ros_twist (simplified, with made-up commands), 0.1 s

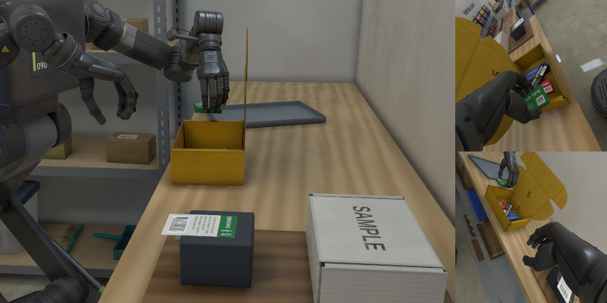R 415 -230 1023, 9 14 -99, 55 82 17, 25, tips 15 27 125, 21 67 125, 4 67 125, -13 67 121, -27 69 109. L 416 190 952, -1 1 -100, -52 86 1, 45, tips 15 -17 124, 21 -77 125, 4 -78 125, -12 -75 122, -28 -73 109. Base. Camera 1045 -1102 1302, -38 87 -32, 91 40 1

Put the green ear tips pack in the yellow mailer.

right_twist: {linear: {x: 0.000, y: 0.000, z: 0.000}, angular: {x: 0.00, y: 0.00, z: 0.00}}
right_gripper: {position: 0.025}
right_thumb: {thumb_x: 0.000, thumb_y: 0.000, thumb_z: 0.000}
right_index: {index_x: 0.000, index_y: 0.000, index_z: 0.000}
right_middle: {middle_x: 0.000, middle_y: 0.000, middle_z: 0.000}
right_ring: {ring_x: 0.000, ring_y: 0.000, ring_z: 0.000}
right_little: {little_x: 0.000, little_y: 0.000, little_z: 0.000}
left_twist: {linear: {x: 0.114, y: -0.241, z: -0.020}, angular: {x: -0.02, y: 0.00, z: 0.45}}
left_gripper: {position: 0.030}
left_thumb: {thumb_x: 0.000, thumb_y: 0.000, thumb_z: 0.000}
left_index: {index_x: 0.000, index_y: 0.000, index_z: 0.000}
left_middle: {middle_x: 0.000, middle_y: 0.000, middle_z: 0.000}
left_ring: {ring_x: 0.000, ring_y: 0.000, ring_z: 0.000}
left_little: {little_x: 0.000, little_y: 0.000, little_z: 0.000}
cmd_vel: {linear: {x: 0.000, y: 0.000}, angular: {z: 0.00}}
